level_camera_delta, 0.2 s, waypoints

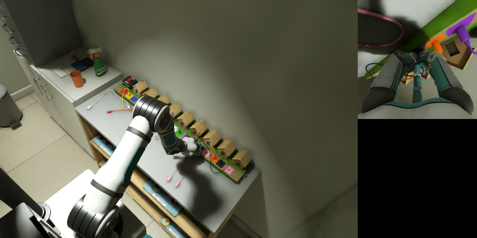R 171 1150 762, 62 66 43, 47 -75 47, 13, tips 0 -14 146, 12 -4 147, 7 13 147, -9 13 147, -13 -4 147. Base. Camera 1203, 4 77 64, 100 -6 0

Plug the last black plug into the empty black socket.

R499508497498500502487i500500500m495488494r510490493l500500500 B500501500
